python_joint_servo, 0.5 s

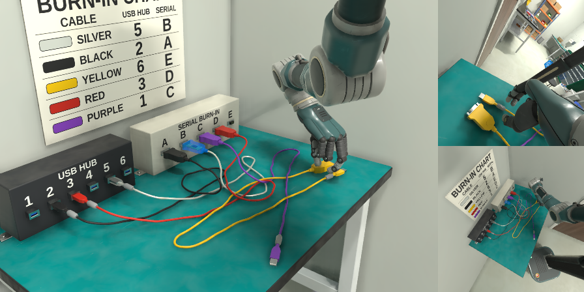R joints -6 25 84 55 -12 -110 144, -31 -571 43, 0 0 -100, -62 79 0, 25, tips 15 27 124, 24 67 126, 6 66 126, -10 40 66, -21 39 60. Torso joints 915. Base. Camera 260 335 486, -5 -92 -40, -100 5 0
arm.servo_j([-0.111, 0.442, 1.467, 0.954, -0.214, -1.912, 2.515])
arm.gripper.move(0.025)
arm.move_thumb(0.015, 0.027, 0.124)
arm.move_index(0.024, 0.067, 0.126)
arm.move_middle(0.006, 0.066, 0.126)
arm.move_ring(-0.010, 0.040, 0.066)
arm.move_little(-0.021, 0.039, 0.060)
torso.move(0.915)
base.move(0.000, 0.000, 0.000)

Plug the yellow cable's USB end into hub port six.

arm.servo_j([-0.120, 0.461, 1.471, 0.846, -0.210, -1.820, 2.512])
arm.gripper.move(0.018)
arm.move_thumb(0.015, 0.029, 0.124)
arm.move_index(0.023, 0.065, 0.126)
arm.move_middle(0.006, 0.065, 0.125)
arm.move_ring(-0.010, 0.040, 0.065)
